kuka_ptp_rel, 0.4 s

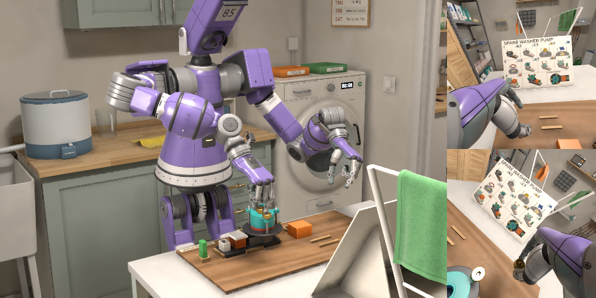R joints 109 39 -117 100 58 -48 68, 532 -121 165, 0 0 -100, 98 18 0, 10, tips 15 29 124, 15 64 125, 7 44 63, -10 42 56. L joints 27 30 -7 115 35 -81 45, 483 193 163, 11 -46 -88, -97 -25 0, 23, tips 15 -20 125, 15 -73 126, 7 -43 74, -10 -40 66. Torso joints 535. Base. Camera 1665 -889 665, -84 49 -24, 51 86 -3

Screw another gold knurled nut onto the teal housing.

R: PTP_REL {A1 3.41, A2 4.01, A3 -2.94, A4 8.86, A5 2.14, A6 6.99, A7 -11.10}
R: GRIP(0.0)
R: SET_middle({middle_x 0.1, middle_y 1.0, middle_z -0.3})
R: SET_ring({ring_x 0.0, ring_y 1.3, ring_z -0.4})
L: PTP_REL {A1 0.21, A2 0.08, A3 0.13, A4 0.39, A5 0.07, A6 -0.25, A7 0.14}
L: GRIP(22.9)
SET_torso({t1 -1.2})
